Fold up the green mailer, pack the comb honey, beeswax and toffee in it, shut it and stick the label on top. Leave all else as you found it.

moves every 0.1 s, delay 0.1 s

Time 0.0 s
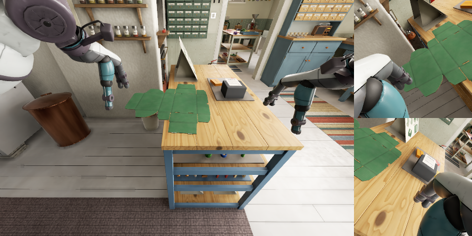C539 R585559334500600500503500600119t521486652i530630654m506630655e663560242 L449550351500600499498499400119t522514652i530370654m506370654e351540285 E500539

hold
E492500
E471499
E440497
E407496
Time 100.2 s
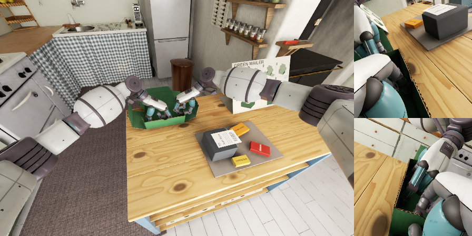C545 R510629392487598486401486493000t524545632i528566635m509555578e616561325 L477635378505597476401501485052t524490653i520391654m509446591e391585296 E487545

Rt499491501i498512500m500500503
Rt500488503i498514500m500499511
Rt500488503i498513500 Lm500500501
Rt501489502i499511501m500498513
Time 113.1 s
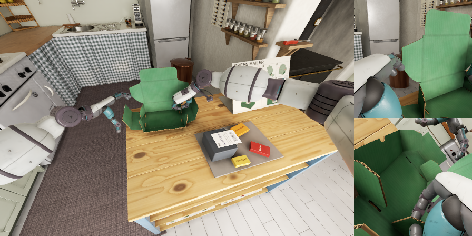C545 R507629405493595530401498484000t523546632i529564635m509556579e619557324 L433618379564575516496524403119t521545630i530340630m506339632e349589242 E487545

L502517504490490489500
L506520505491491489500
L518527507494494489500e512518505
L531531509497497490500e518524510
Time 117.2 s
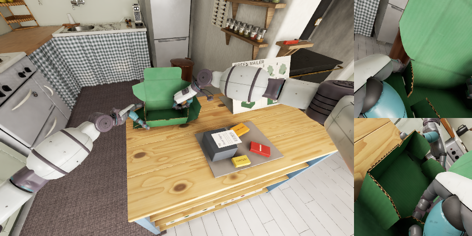C545 R508629406493595530401498485000t523544632i528563635m509556579e619557323 L458633388582556510514496401119t532539639i533349643m506332638e366604254 E487545

Lt510488507m499517508
Lt514493503i500506504m499517507
Lt512493503m499517505
Lt509494502i499507504m500518504
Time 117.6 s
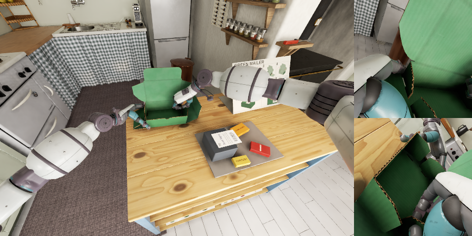C545 R508629406493595530401498485000t523544632i528563635m509556579e619557323 L458633388582556509514496401119t534533644i532350644m505355649e366604255 E487545

Lt506495502i499508504m500518503
Lt504494503m501518503
Lt504492503i501504502m501518502
hold
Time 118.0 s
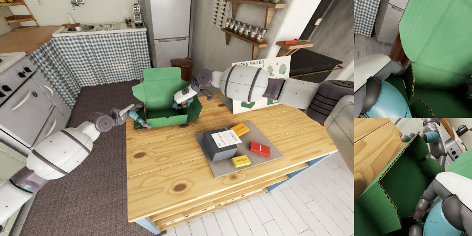C545 R508629406493595530401498485000t523544632i528563635m509556579e619557323 L458633388582556510515496401119t536534643i530355646m504363651e366604254 E487545

hold
Li500503502
Li499504502
Li499505503
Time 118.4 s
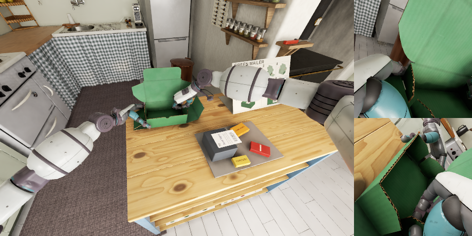C545 R508629406493595530401498484000t523544632i528563635m509556579e619557323 L458633388582557511515496401119t537533643i531355646m504365650e366604254 E487545

Li499506503
Rt502515493i502488493
Rt501505498i501496498 L502502501t502492504m501514502
Rt500499500i499500500 L502504501
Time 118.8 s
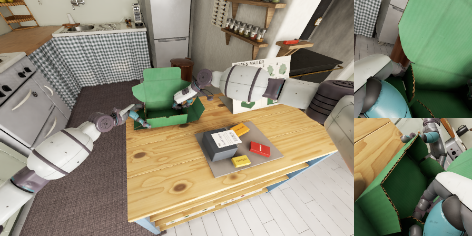C545 R508629406493595530401498485000t523544632i529563635m509556579e619557323 L458633388582557511516497401119t538533643i530356647m504366651e366604254 E487545

Ri499501500 L502506500
R498500499 L503508500
R499482500t501500500i500502501
R500463501t500498499i499503500e504482501 Lt501492504i499505502
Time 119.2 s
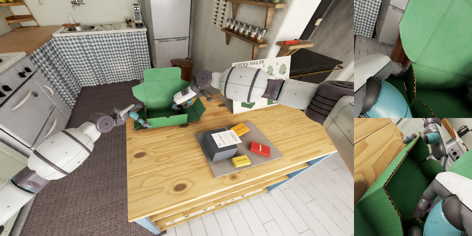C545 R508629405493595530401498484000t523542633i528564636m509556579e619556323 L459634388582557511516497401119t540534643i530357648m507367651e367605254 E487545

R503452501t501493500i499509500m500499504e507476500 Lt501492504
R507454500497500501500t501489502i498514500m500500507e508480498 L501506499t502492504
R518462498492501503500t501489503i498514500m499500507e512489494
R529470497488500505500t500495500m499500507e515496490 Lt499490505i500504502
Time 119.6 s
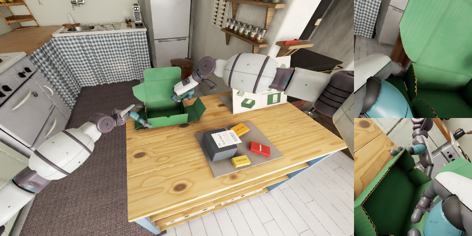C545 R510610405492596528401496484011t524534634i526576636m509555584e623548322 L459634388582557511516498401119t543533643i530359648m507367651e367605255 E487545

R537477496485500507500t500500499m500499506e516499489
R539479496484500507500t500502499m500499505e515499489
R538482496484500507500t500503500m500499503e513501490
R535483496485500507500m500500502e511502491
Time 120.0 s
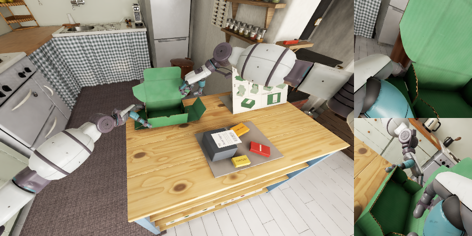C545 R524600401483598509402484486016t524532633i526582636m509554591e629548317 L459634388581557512516498401119t543533643i530358648m507367651e366605254 E487545

R523490498489501504500t500502500e506501495
Re501500499
hold
R499502501
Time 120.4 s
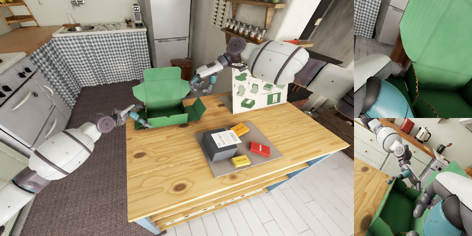C545 R531596399477597498403477489014t524534633i526582636m509554593e631548316 L459634388581557512516498401119t543533643i530358648m508367651e366605255 E487545

Rt500501500
hold
R501500500
R501500500
hold
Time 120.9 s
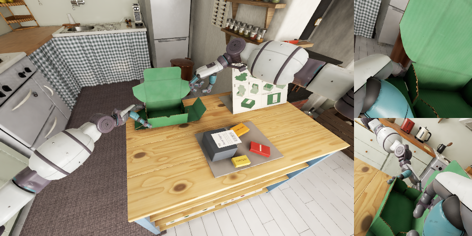C545 R531596399477597497403477489013t524535633i526582636m509554593e631548316 L459634388582557512516498401119t543533643i530358648m508367651e367605254 E487545

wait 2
Rt501497504i499504505m500500504
Rt501486514i499518516m499501522
Rt501471519i500535518m497525548
Rt499461514i503540510m497565554
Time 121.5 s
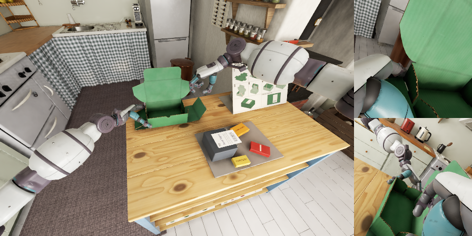C545 R532596399477597497403477489038t525521647i524602652m507557618e631548316 L459634388582557512516498401119t543533643i530358648m508367651e367605254 E487545

Rt498470506i506525503m498564537
Rt497481500m500544512
Rt498492498i503504499m501521500
Rt499496499m500512500
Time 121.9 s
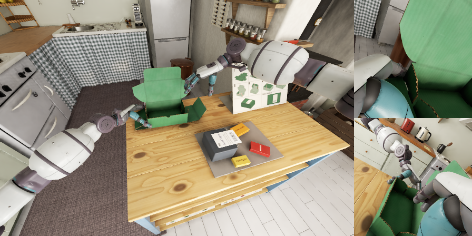C545 R532596399477597497403477489116t522488653i530627654m506623654e631548316 L459634388582557512516498401119t543533643i530358648m508367651e367605254 E487545

hold
Ri500501500m500503500
hold
hold
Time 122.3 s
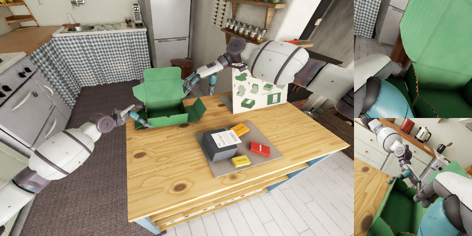C545 R532596399477597497403477489119t522486652i530630653m506630654e631548316 L459634388582557512516498401119t543533643i530358648m508367651e367605254 E487545

hold
R509520506500496500500t500506501i500497501m500497500
R517540511500493500500t500509501i500494501m500494500e490515506
R517553512499493500500i500491501m500491500e487519507
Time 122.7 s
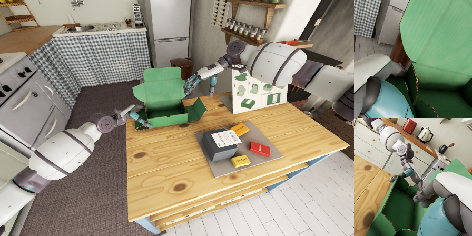C545 R535603401477597496404477485115t522492653i530627654m506628654e629551317 L459634389582557511516498401119t542533643i530358648m508367651e367605255 E487545

R512553510500495500500t499506500i500491500m500490500e488520505
R506554504500497499500t499505500i500496500m500495500e489521503
R500552501501499498500i500496500m500495500e491519502
R481538496t500507501i500497500m500498500e490514504
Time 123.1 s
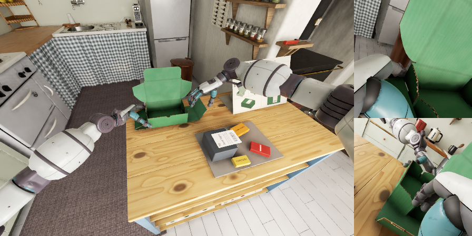C545 R538625403478597495405478480099t521499653i530618655m506619654e624560319 L459634388581557511516498401119t543533643i530359648m508367651e366605255 E487545

R467523493t500501500i500499500e488510506
R473509494t500502500i499500500m500499500
Rt500498500i500500499m500499500
Ri500499500m500498500
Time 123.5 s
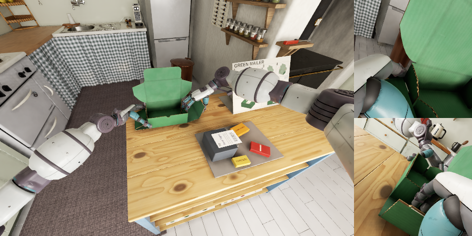C545 R529631401479598496404479480095t521501653i529616655m506616654e621562321 L459634388582557511515498401119t542532644i530359649m508368651e367605255 E487545

R501502500m500499500
hold
hold
R490502498499500502500t501498499
R480501496498500505500m500501500
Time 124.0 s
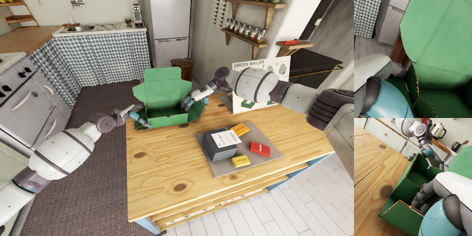C545 R529631401479598496404479480094t521500654i530615655m506615654e621563321 L459634389582557511515498401119t542532644i530359649m508368651e367605255 E487545

R477499495497500509500
R481495497497500512500t501503500
R487488499497500513500t501503501i500501500
R492480502497500512500e501504497
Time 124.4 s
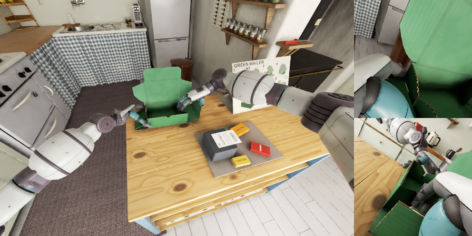C545 R520629399467594493408467480096t521499652i530615655m506616654e619568320 L459634388582557511515498401119t542532644i530359648m508368651e367605254 E487545

R494474503497500512500t501502501e501502499
R492472502497500514500
R489475500496500515500t500502500e497518495
R486478499496500516500e492528494
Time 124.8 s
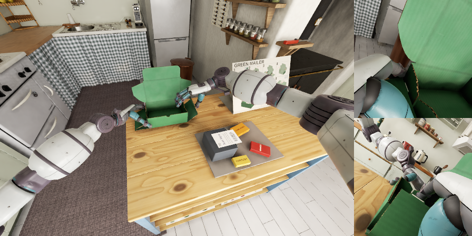C545 R516617399451586489416450482095t523500653i530616655m506616654e619570319 L459634388582557511516498401119t542532644i530359648m508368651e367605254 E487545

R485485498496500517500t499502500e489534493
R486490498496500517500e486536492
R490496499495500518500e484538491
R495500499495500518500e483536490
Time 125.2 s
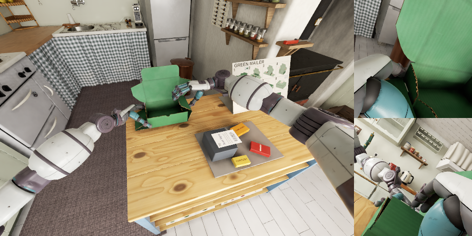C545 R510611399434574486428433484096t522500653i530616655m506616654e615581317 L459634388582557511516497401119t542532644i529359648m508368651e366605254 E487545

R498503500497500512500t499503500e488525493
hold
R498501500t498504501
hold
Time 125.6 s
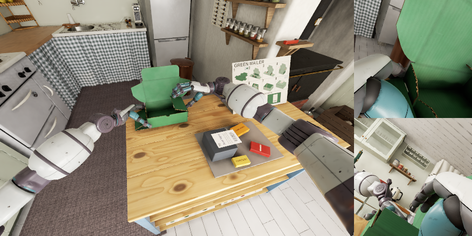C545 R509610398423562484440421487097t522499653i530616655m506616654e611590315 L458634388582557511516497401119t542532644i529359648m508368651e366605254 E487545

R499501500499500501500t499504501m500498500
R501497503498498506500t500501500i500496500m500495500e487511501
R502493506497496511500m500495500e477517502
R499494505498497509500m500495500e480515501
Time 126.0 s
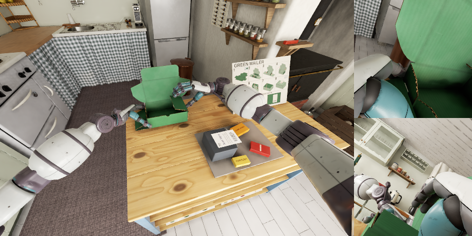C545 R509608399420557481444418488095t522498653i530614655m506613654e609592315 L459634389582557511516497401119t542532644i529359648m508368651e366605255 E487545

R497495502i500496500m500495500e489509500
Rm500495500e494507498
R497500499i500496500m500495500
Ri500496500m500495500
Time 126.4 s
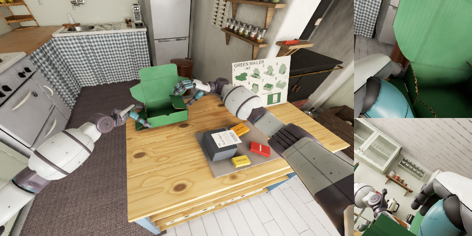C545 R509606399418553479449415487091t523496653i530609655m506606654e604596315 L458634388582556512516497401119t542532644i529359648m509368651e366605254 E487545

Ri500496500m500495500
R498501501i500496500m500495500
Ri500496500m500495500
Ri500496500m500495500
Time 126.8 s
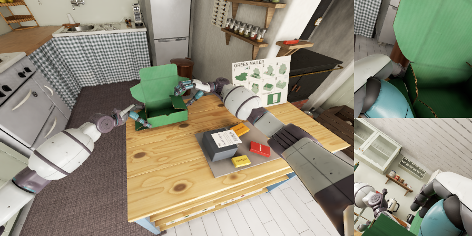C545 R509606399418553479449415487086t523495653i530604655m506600654e604596315 L458634388582556511516497401119t542532644i529359648m509368651e366605254 E487545

Ri500496500m500495500
Ri500495500m500495500
Ri500495500m500495500
Ri500495500m500495500
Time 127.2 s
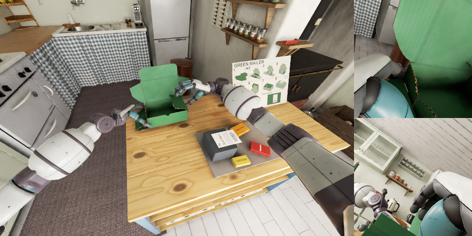C545 R509606399418553479449415487080t523495653i530598655m506594654e604596315 L458634388582556511516497401119t542532644i529359648m509368651e366605254 E487545

Ri500495500m500495500
Ri500494500m500495500
Ri500494500m500495500
Ri500494500m500495500
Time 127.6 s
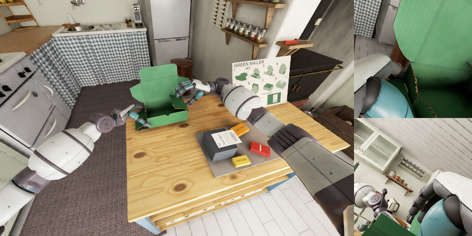C545 R509606399418553479449415487073t523495653i529591655m506588654e604596315 L458634388582556511516497401119t542532644i529359648m509368651e366605254 E487545

Ri500494500m500495500
Ri500494500m500495500
Ri500494500m499495500
Ri500494500m499495500e495506498
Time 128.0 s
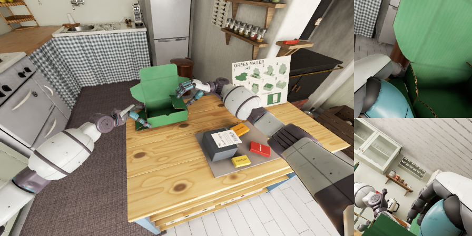C545 R509606399418553479449415487067t523495653i529584655m506581654e604596315 L458634388582556511516497401119t542532644i529359648m509368651e366605254 E487545

Ri500494500m500495500
R497501500i500494500m500495500e493508498
R497500500i500494500m500495500e493508498
R497500500i500494500m500495500e494506498
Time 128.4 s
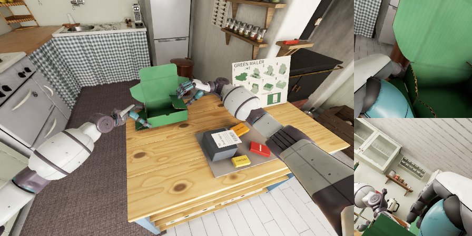C545 R509606399418553480448415487060t523496653i529576655m506575654e602599314 L458634388582556511516497401119t542532644i529359648m509368651e366605254 E487545

Ri500494500m500495500
Ri500493500m500495500
Ri500493500m500495500
Ri500493500m500495500
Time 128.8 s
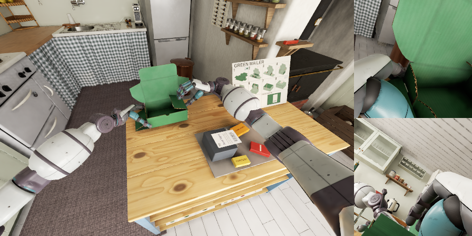C545 R509606400418553479448415487052t523496653i529569655m506569655e601599314 L458634388582556511516497401119t542532644i529359648m509368651e366605254 E487545

Rt498506501i500497499m500499500
Rt499517501i500491496m500497498
Rt499531501i500485493m501493496
Rt500541498i499481491m501490495
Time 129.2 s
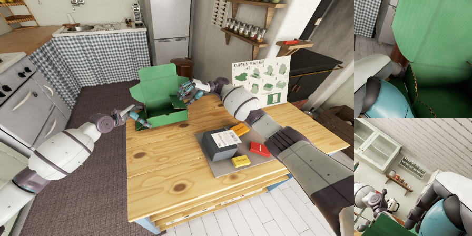C545 R509606400418553480448415488036t523504654i530558652m506564653e602599314 L458634388582556511515497401119t541532644i528358648m509368651e366605254 E487545

Rt501538496i499485493m501489496 Lt500489505
R491505498501500495500t501532494m500490498 Lt503489505
R487508497503500488500t501524496i499492498m500495500
R485509496505499484500t501515497i500496499m500499501 Lt505489504m496511501
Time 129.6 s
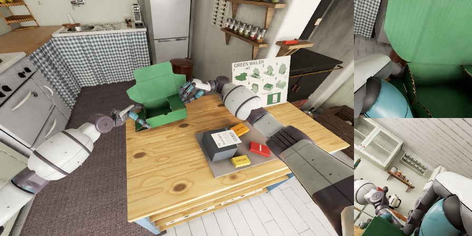C545 R509607400423561481440421486007t521523653i529548648m506553650e604597315 L458634388582556511515497401119t539533643i527358648m509368651e366605254 E487545

R485512496505499483500t501508499i500500501m500501502 Lt505488505
R484512496505499482500t500504500i501506503m500503503
R484512496505500482500t499501500i501510504m500504502e504483508
R484512496506500481500t499500500i501510504m500504502e503481509
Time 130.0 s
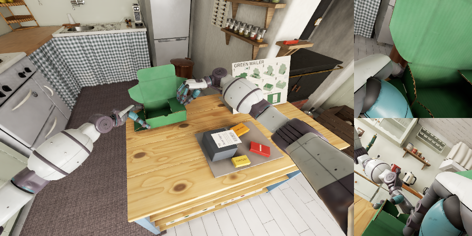C545 R506611399443581485421441481017t521515653i529550650m506555652e606589318 L458634388582556511515498401119t539533643i527358648m509369651e366605254 E487545

R486514497506500480500t500504500i500507503m499504502e501481510
R487516497506500479500t501507500
R490516498506500479500t501509500m500501500
R492518498505500481500t500508500
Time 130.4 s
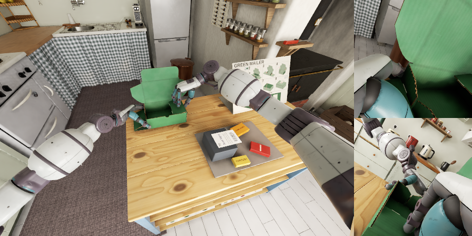C545 R504616399467594492408466478027t521509653i529556653m506558654e607583321 L458634388582556511515498401119t540533643i528358648m509368650e366605254 E487545

R494519499503500485500
R497517500501499488500t500509500i500499499
R499515501500499491500
R499510501499500494500t501510500i500499500m500499500
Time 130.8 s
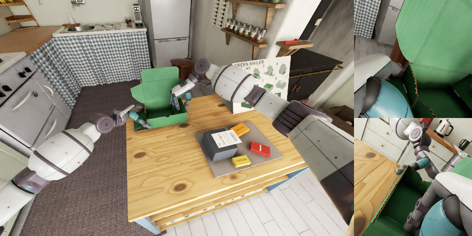C545 R504622399490599495404489476026t521511653i529556652m506558653e603577326 L458634388582557512515498401119t540533643i528358648m509368650e366605254 E487545

R499507500t501514500i500499500
Rt501514499i500498499m500498499
Rt501515499i500497499m500498499
Rt501515499i500496498
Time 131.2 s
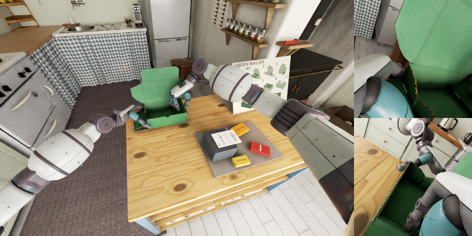C545 R504623399492600495403491477023t521513653i529556652m506558653e603577326 L458634388581557512515498401119t540533643i528358648m508369650e366605254 E487545

Rt501515499i500495498m500497498
Rt501516499
R499504500499500501500t501517499i499495498
R502509502495500505500t502518499i499495498
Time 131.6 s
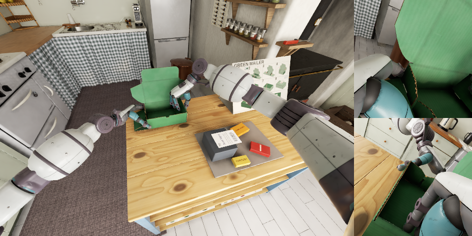C545 R504623399492600495403491477021t521514653i530555652m506556652e603577326 L458634388581557512515498401119t540533643i528358648m508369650e366605254 E487545

R506515504491500508500t502518498i499494497
R507516505491501509500t502520498i500494497m500498499e496511497
R504512504493501508500t501517498i500495498
R502507502t500515498i500496498
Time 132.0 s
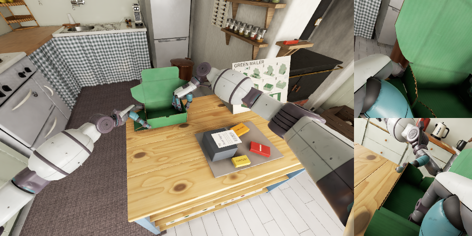C545 R507626400482597485404479479009t522523652i529551650m506555651e601580325 L458634388581557512515498401119t540533643i528358648m508369650e366605254 E487545

R501508501497500501500t500514498i500495497
R500508501t500514498i500494497
R500509501498500499500t500514498i499493497m501499500
R501508501t500515498
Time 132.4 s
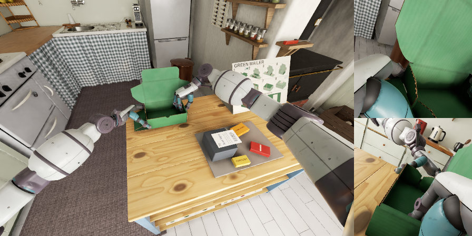C545 R508627400481596482405477480006t522527652i530552651m506554651e600581326 L458634388581557512515499401119t539533643i529358648m508368650e366605254 E487545

Rt500516497i498490495m501497499
Rt500517497i501488494m500497498
Rt500517496m500496497 Lt505488505
Rt500518496i500487493 Lt507488505
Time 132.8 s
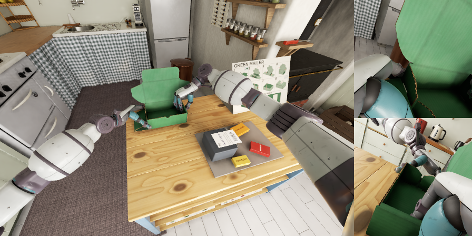C545 R508628400481596481404478480005t522528652i529553651m507554651e600581326 L458634388581557512515499401119t539533643i529358648m508368650e366605254 E487545

Rt500519495i499487493 Lt508488505
hold
R501507501t500521495i499486492m500495497
R503507501
Rt500522495i499485492
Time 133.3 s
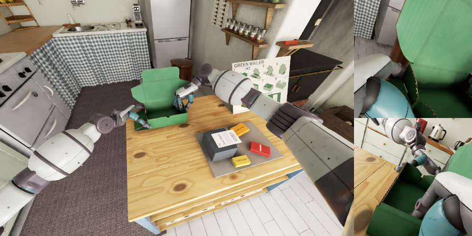C545 R508628400482596481404478480004t522529652i530553651m505554651e600581326 L459634388582557512515499401119t542534643i529358648m508369650e366605254 E487545

Rt500523495m502494497
R501507500
Rt501524494i499483491m502493496
R500507500500499500500 L503504501t504491504i500503501m498508501
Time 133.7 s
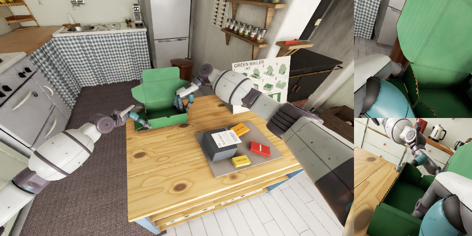C545 R509628400481596481405478480004t522530652i529554652m506555652e600581326 L459634388581557512515499401119t542534643i530358648m508369650e366605254 E487545

R499506500501499498500 L504504500496498500500t501497501i500501500m499503500
R498506500501499495500 L506503499496496500500t500501500i500499500m500499500
R497505500501498493500 L507502498496495500500i500498499e502504498
R496505500502498492500 L508501498497494499500t502501499m499500500e503505497
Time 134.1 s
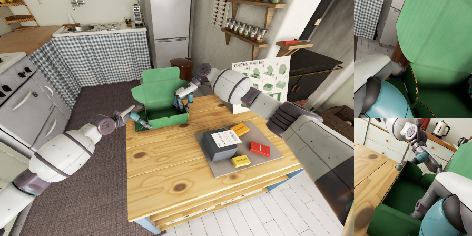C545 R509628401488598483404485478004t521528652i529552651m506554651e599579327 L460634387581557514519498402119t538534643i529354646m509366650e366606253 E487545

R495504499502498493500 L508501498498494500500t503503498i500502500m499500499e506509496
R495503499502498493500t500525494i499486493m502494496 L505500497499495501500t505504497i501496497m499498498e506510494
R495503499 L486497490502496502500t500502496i501494495m498491494e492501484
L465492483504498505500t493501496i501492492m497484490
